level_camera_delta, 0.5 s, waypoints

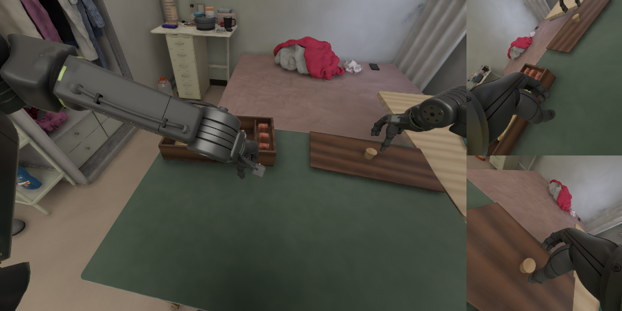R 450 393 444, 0 100 0, 18 0 98, 57, tips 13 4 106, 20 73 105, 5 76 105, -8 34 55, -18 33 50. L 31 366 303, 0 100 0, -50 0 -86, 24, tips 12 -21 105, 20 -57 105, 5 -57 106, -8 -34 55, -18 -33 50. Base. Camera 480, 0 72 69, 100 0 0

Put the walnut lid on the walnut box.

R499519500500500500485t500508498i500490500m500488499r500500499l500500499 L500500500500500500499t500500500m500501500r500500500l500500500 B500500500
